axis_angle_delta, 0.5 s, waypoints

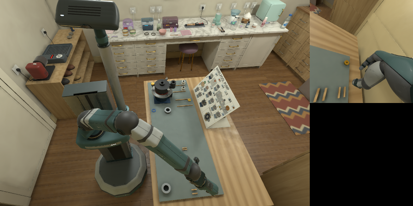R 465 577 1001, 0 -1 -100, 59 81 -1, 21, tips 15 22 125, 16 72 126, 6 44 74. Base. Camera 567 291 1921, -62 10 -78, 16 99 0

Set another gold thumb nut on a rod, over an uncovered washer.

position: 0.9 7.6 -5.8; rotation: 0.15 -0.10 0.98 2.6; gripper: 2.1; thumb: 0.0 0.0 0.0; index: 0.0 0.0 0.0; middle: 0.0 0.0 0.0
base: 0.0 0.0 0.0
